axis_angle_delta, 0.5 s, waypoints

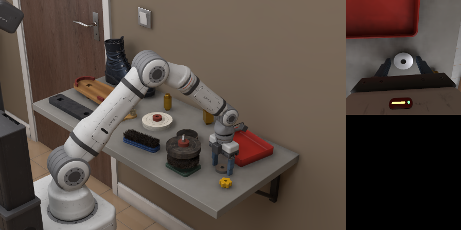R 609 -174 14, 0 0 -100, -13 -99 0, 71. Base. Camera -727 -1241 1169, 62 62 -48, 71 -71 1

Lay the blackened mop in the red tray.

position: -0.5 0.6 12.8
